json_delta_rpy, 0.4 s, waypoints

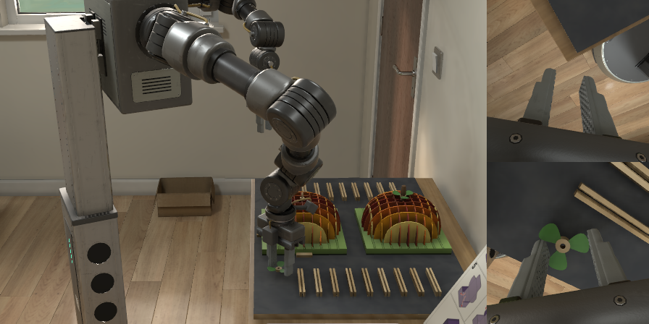R 248 -426 46, 0 0 -100, 35 -94 0, 41. L 454 114 185, 0 0 -100, -92 -40 0, 26. Base. Camera -353 -1663 888, 35 85 -39, 92 -39 -2

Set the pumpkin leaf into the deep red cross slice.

{"right": {"position": {"x": 33.0, "y": 37.9, "z": 74.5}, "rotation": {"roll": 0.1, "pitch": 0.4, "yaw": -9.9}, "grip": 0.34}, "left": {"position": {"x": 0.0, "y": 0.3, "z": 0.0}}, "base": {"forward": -0.1, "left": 0.0, "turn_left": 0.0}}
